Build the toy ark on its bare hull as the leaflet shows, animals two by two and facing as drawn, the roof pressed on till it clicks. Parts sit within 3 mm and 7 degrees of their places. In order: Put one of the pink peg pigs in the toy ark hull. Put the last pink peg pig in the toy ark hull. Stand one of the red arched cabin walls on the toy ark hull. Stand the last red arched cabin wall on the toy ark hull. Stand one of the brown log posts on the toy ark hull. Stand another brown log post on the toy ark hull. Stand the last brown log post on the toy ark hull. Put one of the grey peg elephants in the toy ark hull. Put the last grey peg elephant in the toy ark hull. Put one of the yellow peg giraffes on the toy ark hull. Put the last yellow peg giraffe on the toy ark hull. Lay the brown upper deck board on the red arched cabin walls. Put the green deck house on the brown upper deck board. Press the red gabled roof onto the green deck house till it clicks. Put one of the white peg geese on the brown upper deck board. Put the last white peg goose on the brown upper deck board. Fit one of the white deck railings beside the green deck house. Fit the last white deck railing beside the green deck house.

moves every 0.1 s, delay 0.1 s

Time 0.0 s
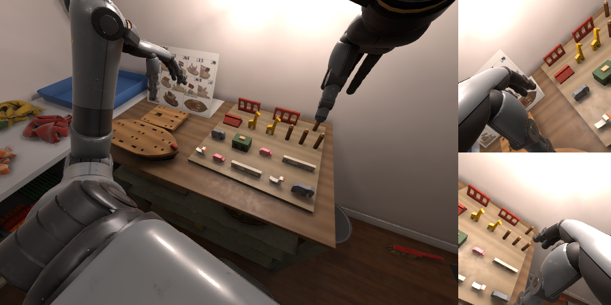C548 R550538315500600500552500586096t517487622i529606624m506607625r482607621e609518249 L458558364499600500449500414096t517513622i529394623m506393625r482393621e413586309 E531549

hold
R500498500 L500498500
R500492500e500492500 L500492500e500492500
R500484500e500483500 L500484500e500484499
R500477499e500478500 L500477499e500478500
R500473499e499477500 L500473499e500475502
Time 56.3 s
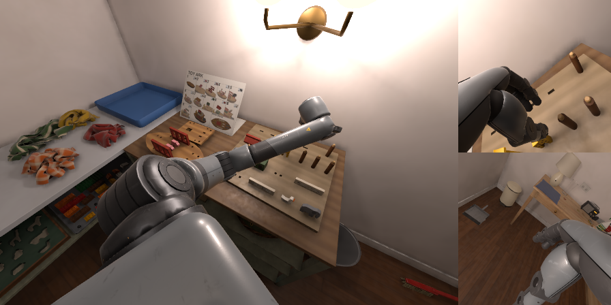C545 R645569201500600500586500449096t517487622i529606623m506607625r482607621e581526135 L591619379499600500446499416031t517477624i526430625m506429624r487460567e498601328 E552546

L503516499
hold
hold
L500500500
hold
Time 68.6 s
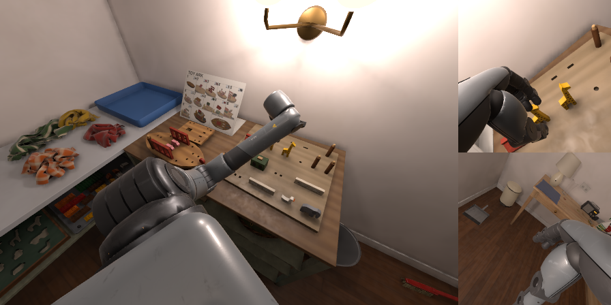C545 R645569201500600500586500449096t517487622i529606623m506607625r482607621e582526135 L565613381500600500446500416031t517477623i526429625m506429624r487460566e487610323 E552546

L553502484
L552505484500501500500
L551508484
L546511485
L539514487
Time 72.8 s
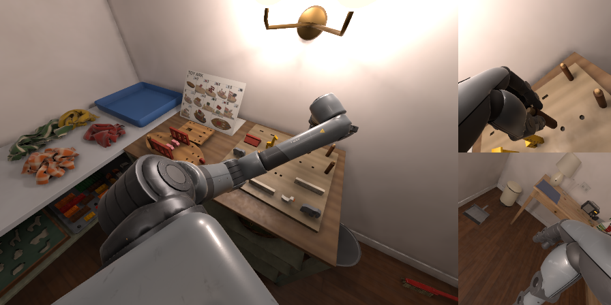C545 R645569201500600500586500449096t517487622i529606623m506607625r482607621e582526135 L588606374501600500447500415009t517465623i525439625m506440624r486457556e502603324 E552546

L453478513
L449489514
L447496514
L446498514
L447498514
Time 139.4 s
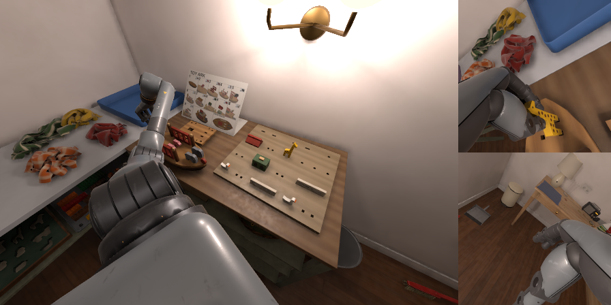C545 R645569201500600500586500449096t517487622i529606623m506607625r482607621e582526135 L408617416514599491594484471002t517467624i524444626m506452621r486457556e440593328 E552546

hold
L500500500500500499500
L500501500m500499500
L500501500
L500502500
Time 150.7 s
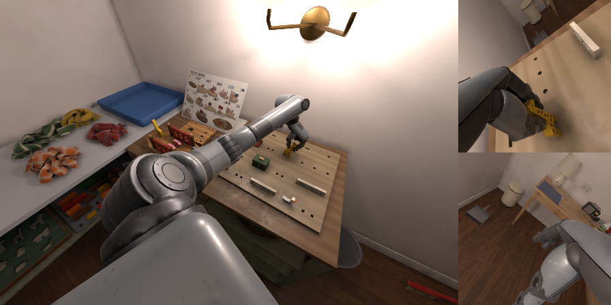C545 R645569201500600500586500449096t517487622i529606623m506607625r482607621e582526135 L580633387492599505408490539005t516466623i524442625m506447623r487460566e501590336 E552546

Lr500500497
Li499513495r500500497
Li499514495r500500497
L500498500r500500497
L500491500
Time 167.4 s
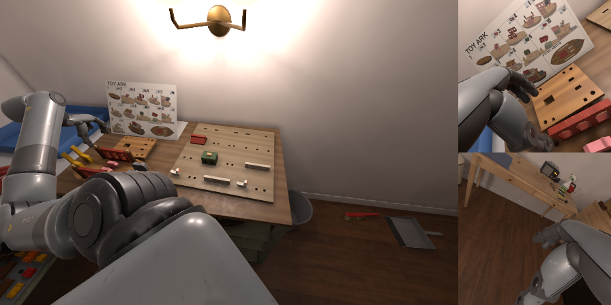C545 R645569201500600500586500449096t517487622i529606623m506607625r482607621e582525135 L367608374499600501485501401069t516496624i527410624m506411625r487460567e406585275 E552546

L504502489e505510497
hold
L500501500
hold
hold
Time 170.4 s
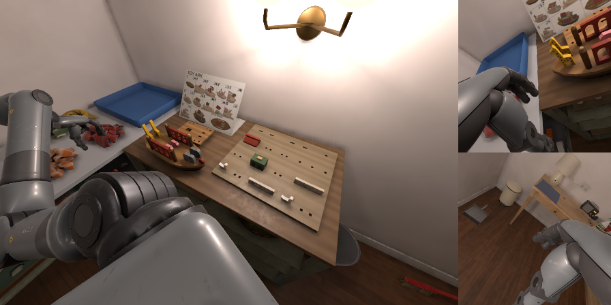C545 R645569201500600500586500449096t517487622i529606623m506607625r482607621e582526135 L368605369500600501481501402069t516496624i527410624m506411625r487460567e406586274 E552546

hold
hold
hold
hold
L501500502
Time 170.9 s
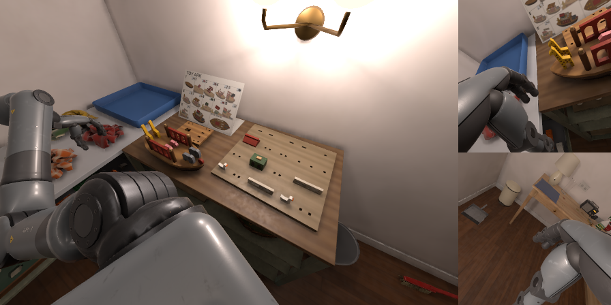C545 R645569201500600500586500449096t517487622i529606623m506607625r482607621e582525135 L368605369500600501481501402069t516496624i527410624m506411625r487460567e406586274 E552546

L506499511
L511498522500501500500
L517497533500502500500
L521496541500503500500
L524495545500503500500
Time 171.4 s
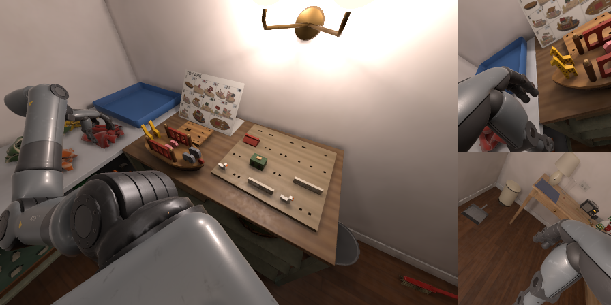C545 R645569201500600500586500449096t517487622i529606623m506607625r482607621e582526135 L375604383501600501479501402069t516496624i527410624m506411625r487460567e406584284 E552546

L527495547500504501500
L529496547500504501500
L531498545501504500500
L534499543501505500500
L536499542500505500500
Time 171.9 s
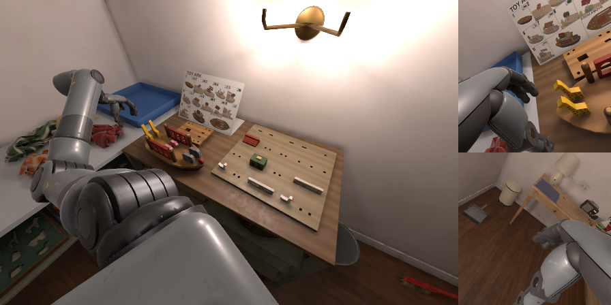C545 R645569201500600500586500449096t517487622i529606623m506607625r482607621e582526135 L392602408500600500471500404069t516496624i527410624m506411625r487460567e410578305 E552546

L538499540500504500500
L540500538501504500500
L542501535501505500500e516490526
L544505532501505500500
L542515528501505500500
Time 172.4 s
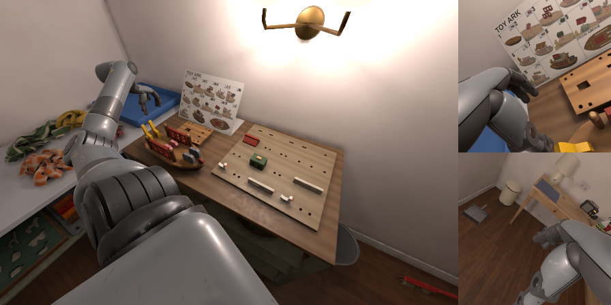C545 R645569201500600500586500449096t517487622i529606623m506607625r482607621e582525135 L412602427500600500463500407069t516496624i527410624m506411625r487460567e418573319 E552546

L540527524500505500500
L538535521500504500500
L537538519501504500500
L537539517501505500500
L537539516501505500500
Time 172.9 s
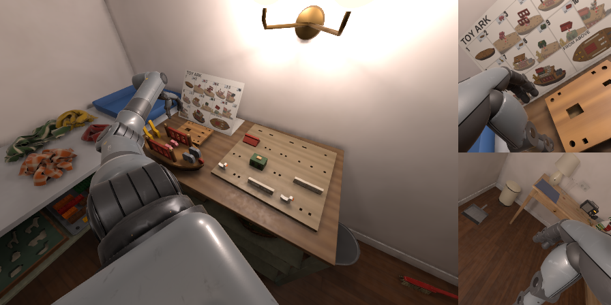C545 R645569201500600500586500449096t517487622i529606623m506607625r482607621e582525135 L434620440500600500455500411069t516496624i527410624m506411625r487460567e433576332 E552546

L535537515500504500500
L530532513500503500500
L522526509
L514520505
L506511502
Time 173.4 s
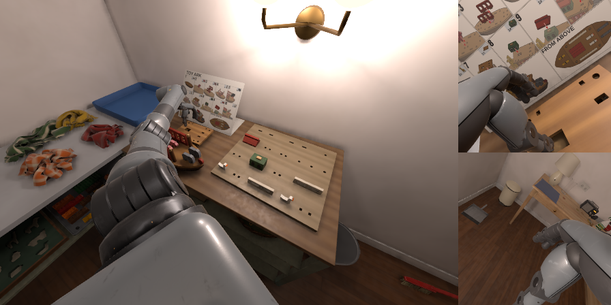C545 R645569201500600500586500449096t517487622i529606623m506607625r482607621e582525134 L447635446500600500451500413069t516496624i527410624m506411625r487460567e446579338 E552546

hold
hold
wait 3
L501500500
hold
hold
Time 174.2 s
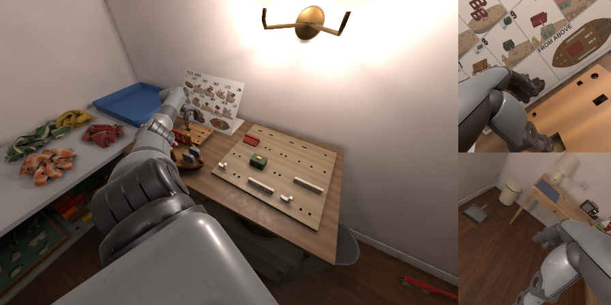C545 R645569201500600500586500449096t517487622i529606623m506607625r482607621e582525135 L449637447500600500451500413069t516496624i527410624m506411625r487460567e448579340 E552546

hold
L500509501
L501516502
L502512502e524487514
L501504501500501500500e518486510
Le512489507
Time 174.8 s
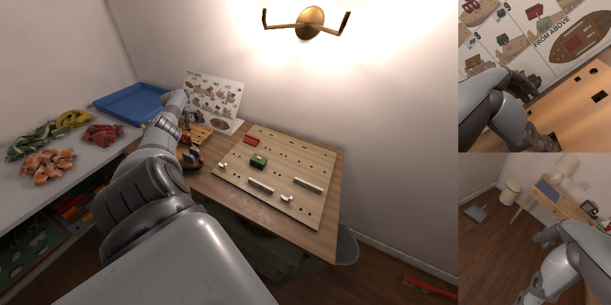C545 R645569201500600500586500449096t517487622i529606623m506607625r482607621e582525135 L449642447500600500451500413069t516496624i527410624m506411625r487460567e455577343 E552546

L500500500t500495500i499506500m500504500e508492505
L501503500t500494500m500505500e500495502
L499508499i499506500m500505500e491502496
L498509498t500495500i499506500m500505500e489506494
L500505498t501500500i499506500m500505500e493504496
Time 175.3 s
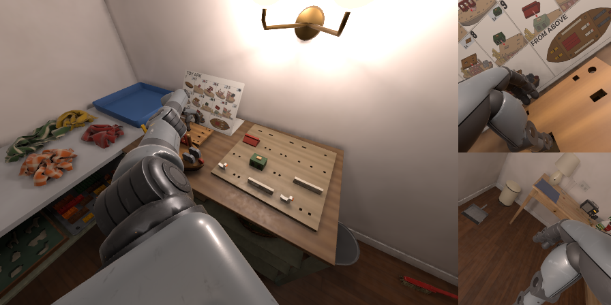C545 R645569201500600500586500449096t517487622i529606623m506607625r482607621e582526135 L449644447500600500451500413059t516492624i527416624m506415625r487460567e456574344 E552546

Lt501497500i500502500m500502499
Lt501481498i499508499m500507498r500500498
L500501500t502466495i499514499m500513497r500500497
Lt503460491i499518498m500517496
Lt503462491i499519497r500500497
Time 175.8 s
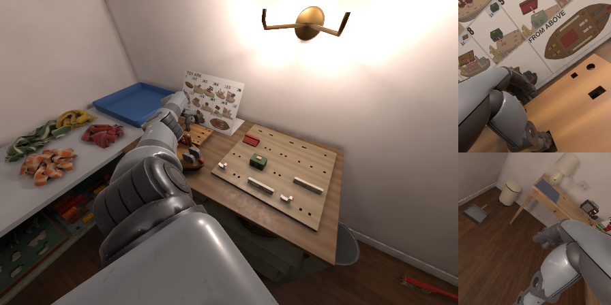C545 R645569201500600500586500449096t517487622i529606623m506607625r482607621e582526135 L449645447500600500451500413055t516489624i527418625m506418624r487460564e455574344 E552546

Lt504461490i498521496m500520495r500500497
Lr500500497
L500498501i498521497r500500497
L498491502e492498497
L497480501r500499497e470498488
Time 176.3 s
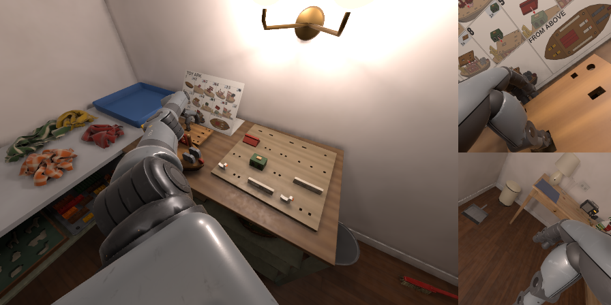C545 R645569201500600500586500449096t517487622i529606623m506607625r482607621e582526135 L449645447500600500451500413054t516489624i527418625m506418624r487460560e454574344 E552546

L496469497e457493483
L496461492e457484484
L496455490r500499499e463476485
L495451489500501499500e469469487
L495449489
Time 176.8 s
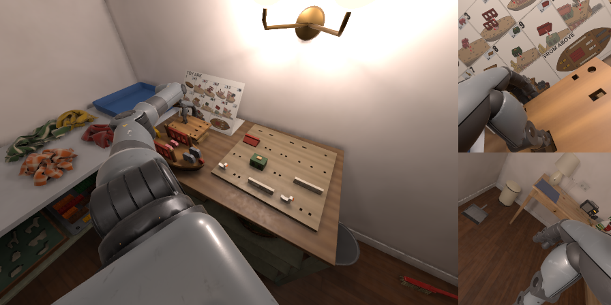C545 R645569201500600500586500449096t517487622i529606623m506607625r482607621e582526135 L447626444500600500450500413054t516489624i527418625m506418624r487458557e433564335 E552546

L494453486499501499500e478471485
L493461480e476483482
L490469474499501499500e473499476
L484479465e468511467
L480488458500501500500e466512460
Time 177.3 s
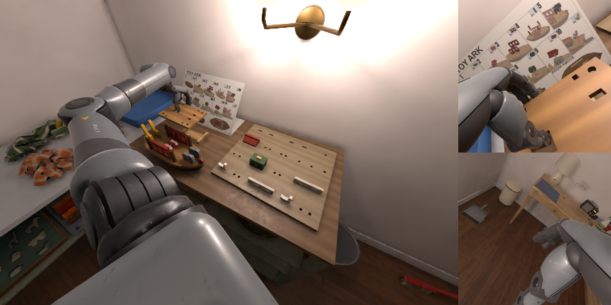C545 R645569201500600500586500449096t517487622i529606623m506607625r482607621e582525135 L445606434500600499448500414054t516489624i527418625m506418624r487458557e421556326 E552546

L478494454500501500500
L479498455e477524460
L482505460499501499500e485529464
L486513468e493531472
L491518480e498524482
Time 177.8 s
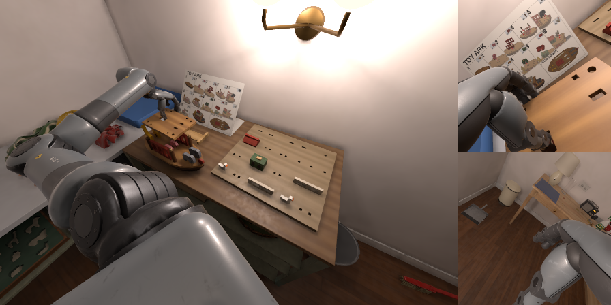C545 R645569201500600500586500449096t517487622i529606623m506607625r482607621e582526135 L434605409500600501446500416054t516489624i527418625m506418624r487458557e406571301 E552546

L495518491e500512492
L497512497
L499504499499500500500
hold
hold
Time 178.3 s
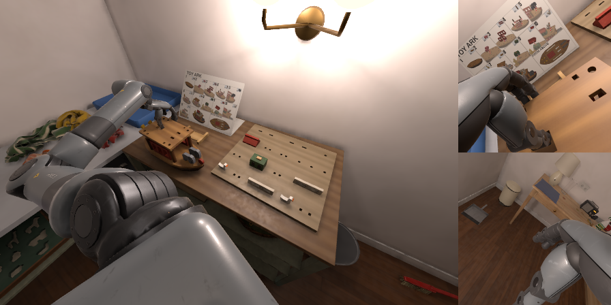C545 R645570201500600500586500449096t517487622i529606623m506607625r482607621e582526135 L432611405500600500446500416054t516489624i527418625m506418624r487458557e406574298 E552546

hold
L499501500499500500500
L499503500498500499500
L500504499498500498500
L500503499498500498500
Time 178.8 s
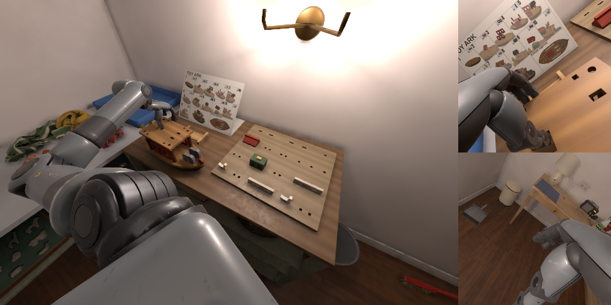C545 R645570201500600500586500449096t517487622i529606623m506607625r482607621e582526135 L432612405502600498446499416054t516489624i527418625m506418624r487458557e406574299 E552546

L499503499
L499503499499500499500
L500504499499500499500
L500503500t505461490m500519496r500499499
L500503500
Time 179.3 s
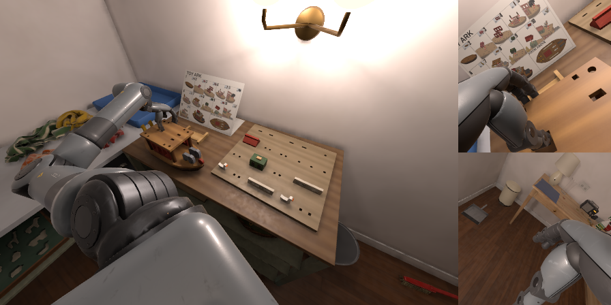C545 R645570201500600500586500449096t517487622i529606623m506607625r482607621e582526135 L432614405504600496446499416054t516489624i527418625m506418624r486458557e407575299 E552546

L500503500
L500503499
L500503499
L500503500
L500503500
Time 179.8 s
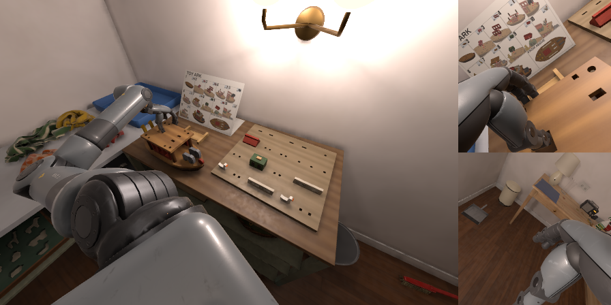C545 R645570201500600500586500449096t517487622i529606623m506607625r482607621e582526135 L432617405504600496446499416054t516489624i527418625m506418624r486457556e407576299 E552546

hold
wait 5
L501499500
hold
hold
hold
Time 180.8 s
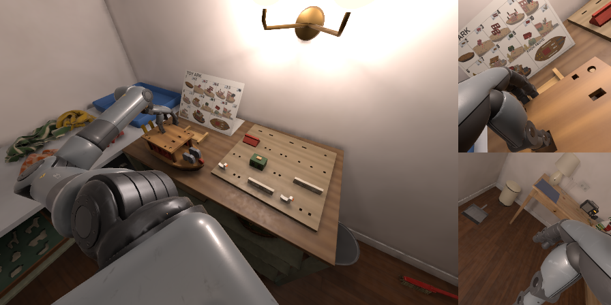C545 R645570201500600500586500449096t517487622i529606623m506607625r482607621e582526135 L432617405504600496446499416054t516489624i527418625m506418624r486457556e407576299 E552546

L500500500t503477497i499512499m500511499
Lt500498500i500501500m500501500
L500500499t500501500i500499500m500499500
Lt500501500i500499500m500499500
Lt500501500i500498500m500498500
Lt500502500i500498500m500498500
Lt500508499i501492500m500492500r500501503
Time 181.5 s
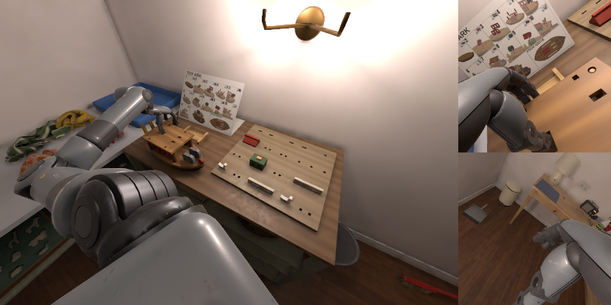C545 R645570201500600500586500449096t517487622i529606623m506607625r482607621e582526135 L432617405504600496446499416060t516492624i527416625m506415625r486457556e407576299 E552546

Lt501506500i501493500m500493500r500501505
L500498500t501503500i500497500m500497500r500501505
L500488500t500499500i500501500m500501500r500501505
L503477500t500498500r500501505
L515475501r500501504
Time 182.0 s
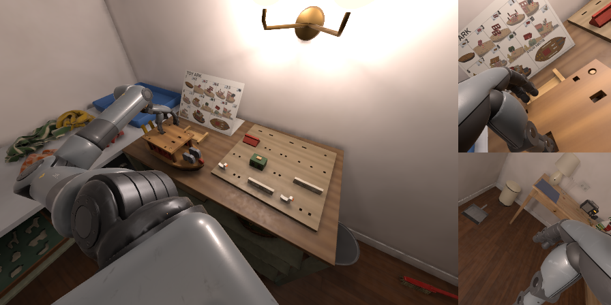C545 R645570201500600500586500449096t517487622i529606623m506607625r482607621e582526135 L432614405504600496446498416070t517497624i528410625m506410625r487459563e407575299 E552546

L529479502t500497500i500502500m500503500r500501503
L543488502501500500500t500496500i500501500m500501500e501493508
L552497502t501484500i500507500m500507499r500500499
L555500500t500498500i500503500m500502500r500500501
L556501499501501501500t500488499i500506500m500507499r500500499
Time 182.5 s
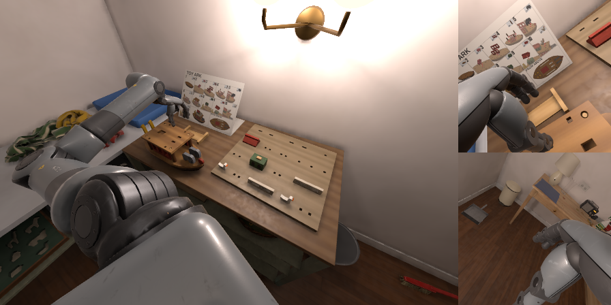C545 R645569201500600500586500449096t517487622i529606623m506607625r482607621e582525135 L453606406503600497446499416056t517487624i527415625m506415624r487460566e408571305 E552546

L555503497t500506500i500499500m500499500r500500501
L554505494t500505500e507493515
L554508491
L553511489501500500500
L551512486
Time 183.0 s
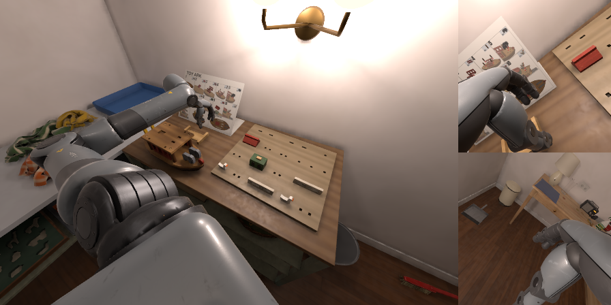C545 R645570201500600500586500449096t517487622i529606623m506607625r482607621e582526135 L483610402502600497446499416060t517491624i527415625m506415624r487460567e413568314 E552546

L550513483501501500500
L550513480e513494518
L549513478e514491519
L548513475501500500500e516495519
L547513473e518498519
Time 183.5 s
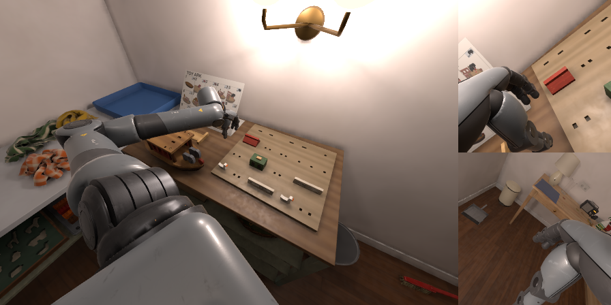C545 R645569201500600500586500449096t517487622i529606623m506607625r482607621e582526135 L511617392501600499446499416061t517492624i527414625m506415624r487460567e421565325 E552546

L546514471501501500500
L543515471
L539516473
L533517476
L523518483
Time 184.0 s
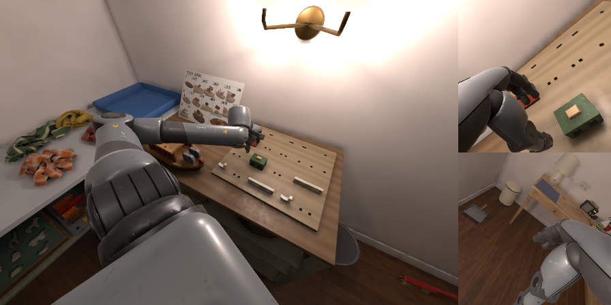C545 R645569201500600500586500449096t517487622i529606623m506607625r482607621e582526135 L534625377500600500445500416061t517492624i527414625m506415624r487460567e433572334 E552546

L513516489
L506510495
hold
L499500500
hold
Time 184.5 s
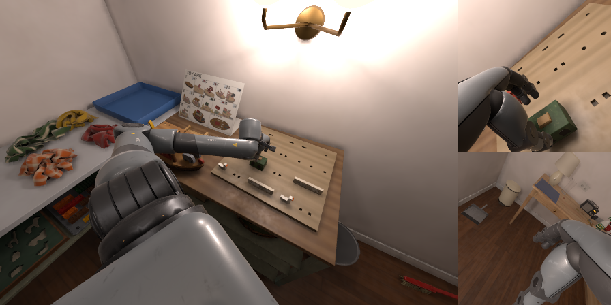C545 R645569201500600500586500449096t517487622i529606623m506607625r482607621e582526135 L539631373500600500445500416061t517492624i527414625m506415624r487460567e436577334 E552546

L500501500
L500506500
L499512499
L499517499
L500518499499500500500t500497500i500502500m500503500
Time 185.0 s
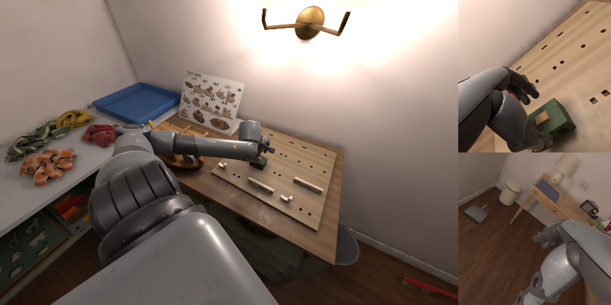C545 R645569201500600500586500449096t517487622i529606623m506607625r482607621e582526135 L539634373500600500445500416061t517492624i527414625m506415624r487460567e436579333 E552546

L500515499t500494500i500504500m500505500
L500511499i500504500
L500506500t500495500i500505500m500505500
Lt500496500i500505500m500505500
Lt500496500i500505500m500505500
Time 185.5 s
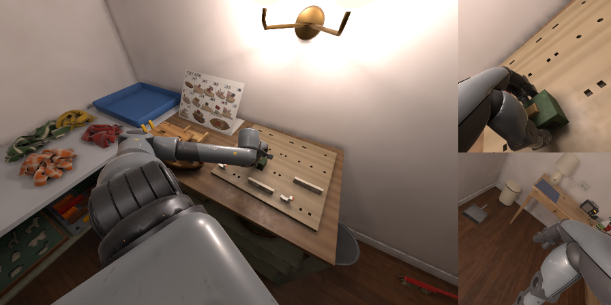C545 R645569201500600500586500449096t517487622i529606623m506607625r482607621e582525135 L539641373500600499445499416049t517485624i527420625m506421624r487460567e437582332 E552546

Li500505500m500500501
Lt500501500i500502500m500499500
Lt501487498i500506499m500507498r500500499
Lt502473494i499513498m500514496r500500497
Lt503462488i499519495m500518494
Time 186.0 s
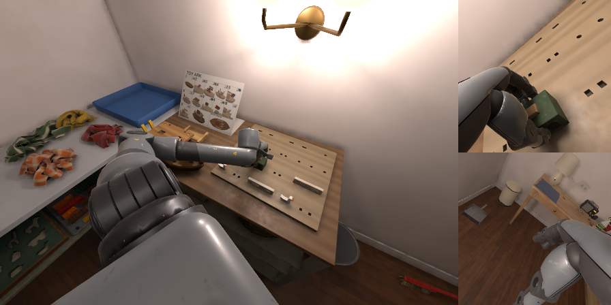C545 R645569201500600500586500449096t517487622i529606623m506607625r482607621e582526135 L539641373500600499445499416043t517483623i526424625m506424624r487460565e437582332 E552546

L499498500t503464489i499518496r500500497
L499490500t504463488i498520495m500519494r500500497
L497481502r500500497
L489474507r500500497
L479469512e483466500
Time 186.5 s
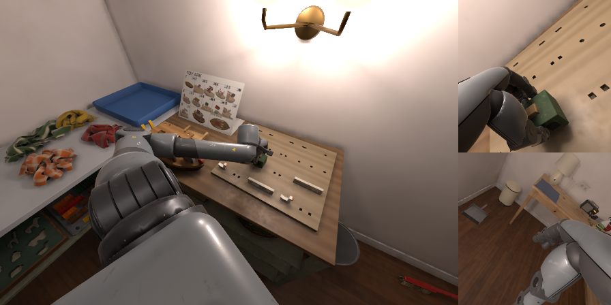C545 R645569201500600500586500449096t517487622i529606623m506607625r482607621e582526135 L536634374500600499445500416041t516482623i526424625m506424624r487460561e434577333 E552546

L469469518r500499497
L462471522
L458473522501499501500
L457475522t505463488r500499499e475491478
L456476522e477505476
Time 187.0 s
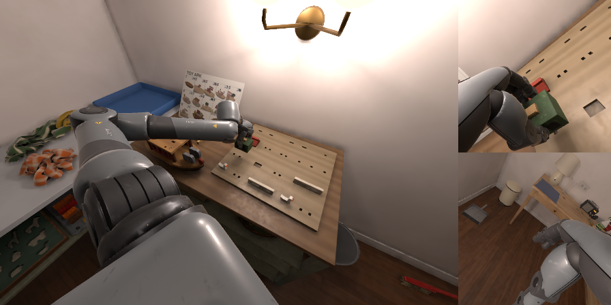C545 R645569201500600500586500449096t517487622i529606623m506607625r482607621e582526135 L516618385500600500446500416041t516482623i526424625m506424624r487458558e421561325 E552546

L454477522
L453477520
L453477518
L452477515
L451477513
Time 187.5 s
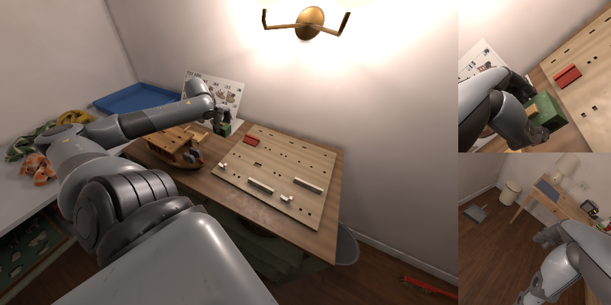C545 R645569201500600500586500449096t517487622i529606623m506607625r482607621e582526135 L494607394500600500445500416041t516482623i526424625m506424624r487458557e413565315 E552546

L450479511500499500500
L449483509
L447489506
L446494503
L446499501e496516482
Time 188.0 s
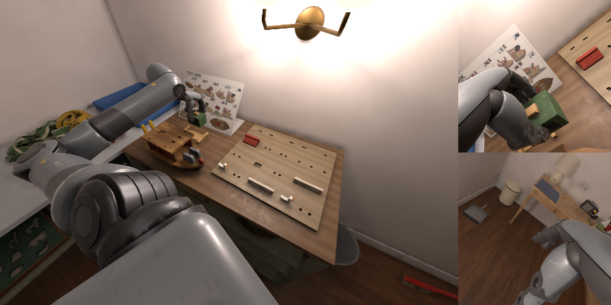C545 R645569201500600500586500449096t517487622i529606623m506607625r482607621e582526135 L463597399500600500446500416041t516482623i526424625m506424624r487458557e407570302 E552546

L446500499e498517484
L446501497
L447502495500499501500
L452505495
L460507495
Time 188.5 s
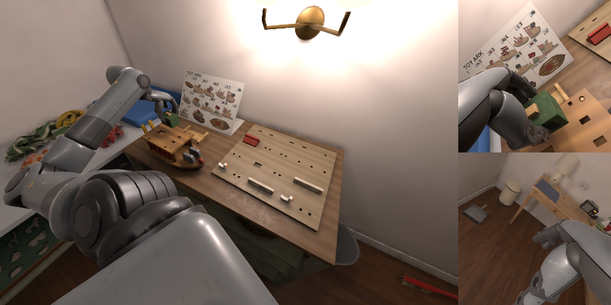C545 R645569201500600500586500449096t517487622i529606623m506607625r482607621e582526135 L434598398500600501446501416041t516482623i526424625m506424624r487458557e405576294 E552546

L471511496
L482512498
L492508499
hold
hold
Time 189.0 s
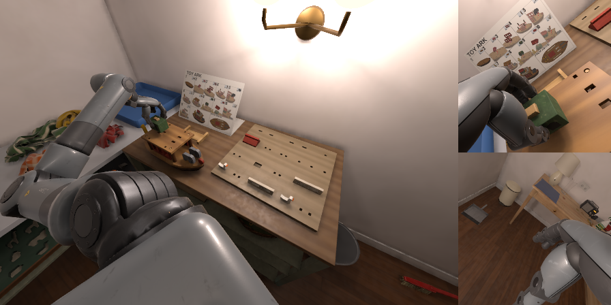C545 R645569201500600500586500449096t517487622i529606623m506607625r482607621e582525135 L425603397500600500446500416041t516482623i526424625m506424624r487458557e405578291 E552546

hold
hold
L500502500499500500500t506463488r500499499
L500504500
L501505500499500500500
L501505499
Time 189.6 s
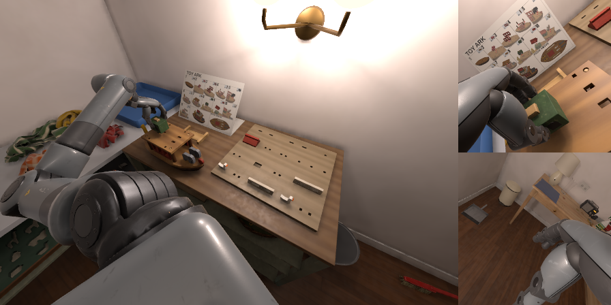C545 R645569201500600500586500449096t517487622i529606623m506607625r482607621e582525135 L425604397500600500446500416041t517482624i526424625m506424624r486457556e405578291 E552546

L500504499
L500503499
L500503500500499500500
L500504500
L500504500500500500500
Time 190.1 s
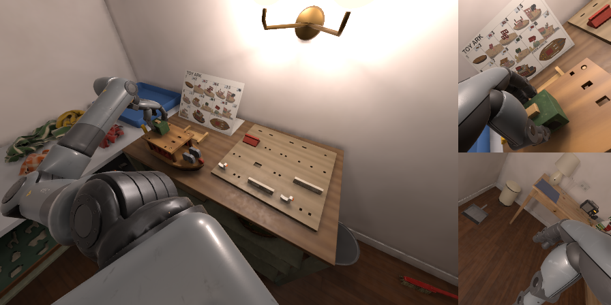C545 R645569201500600500586500449096t517487622i529606623m506607625r482607621e582526135 L425606396500600499447499415041t518482624i526424625m506424624r486457556e405579291 E552546

L500503500
L500503500
L500503500
hold
hold
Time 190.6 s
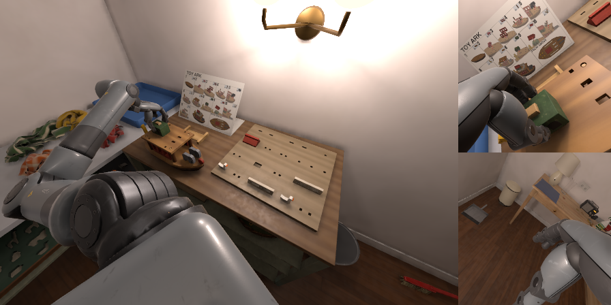C545 R645569201500600500586500449096t517487622i529606623m506607625r482607621e582525135 L425608397500600499447499415041t518482624i526424625m506424624r486457556e405580291 E552546

L501500499
hold
L500500500t502471492i499515497m500514496
L500500500t501490498i500505499m500505499
L500501500t500501500i500499500m500499500
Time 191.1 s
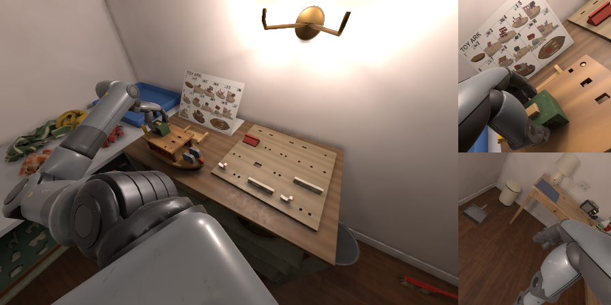C545 R645569201500600500586500449096t517487622i529606623m506607625r482607621e582525135 L425608396500600499447499415042t517483623i526424625m506424624r486457556e405580291 E552546

Lt500501500i500499500
Lt500501500i500498500m500498500
Lt500501500i500498500m500498500
Lt500506500i501494500m500495500r500501502
Lm500495500r500501505
Lt500503500i500498500m500498500r500501505
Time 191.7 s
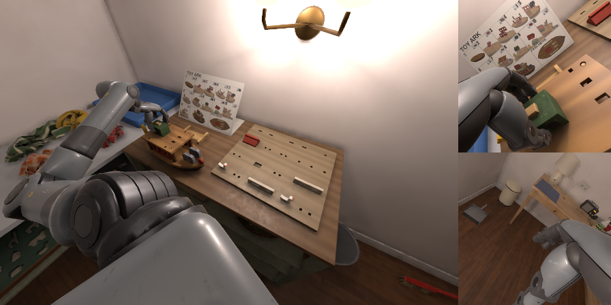C545 R645569201500600500586500449096t517487622i529606623m506607625r482607621e582526135 L425609396500600499447499415055t517489624i527417625m506418624r487458558e405580291 E552546

L500493500t500499500i500501500r500501505
L500482500r500501505e497491502
L503471501t500493500i500505500m500505500r500501505
L507463504t499489500i499510500m500510500
L519469511t499488500i499512500m500512500
